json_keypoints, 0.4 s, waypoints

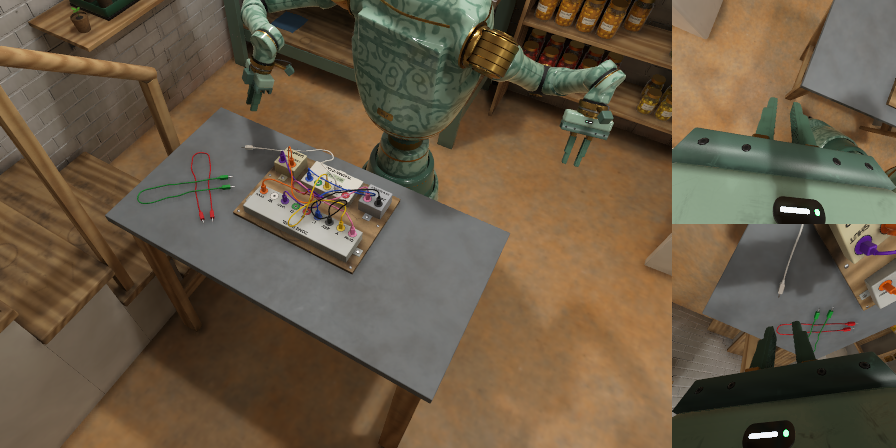R 408 -314 179, 33 -14 -94, 40 92 0, 24. L 59 532 240, 48 18 -86, 34 -94 0, 20. Base. Camera 1137 643 1195, -44 -38 -81, -65 76 0
{"right": {"points": [369.4, -298.2, 290.8, 399.8, -334.6, 178.5, 417.1, -294.3, 178.6]}, "left": {"points": [0.7, 511.4, 342.6, 65.5, 513.8, 239.7, 51.8, 551.2, 239.6]}, "base": [0.0, 0.0, 0.000]}

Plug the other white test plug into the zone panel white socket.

{"right": {"points": [366.4, -258.5, 275.3, 394.4, -316.8, 171.9, 424.8, -285.2, 171.6]}, "left": {"points": [0.9, 511.8, 342.4, 65.7, 514.1, 239.5, 52.0, 551.5, 239.4]}, "base": [-0.1, 0.1, 0.000]}
